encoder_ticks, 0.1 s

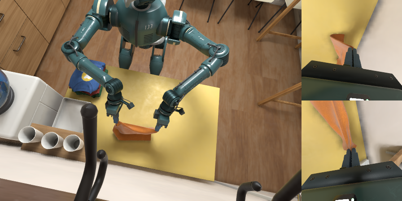R joints 97 12 -85 74 -112 79 -25, 619 -2 938, 53 7 -84, 85 -5 53, 3. L joints 121 41 -122 90 95 -52 -39, 615 215 934, 53 -12 -84, 85 7 52, 2. Torso joints 262. Base. Camera 776 159 1796, -33 -1 -94, -19 98 6
3146,2181,1076,2892,772,2945,1768,3,3421,2510,658,3067,3124,1458,1599,2,262,0,0,2048

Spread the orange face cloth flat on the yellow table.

3130,2206,1066,2971,756,2952,1824,1,3424,2546,643,3142,3082,1471,1651,2,262,0,0,2048
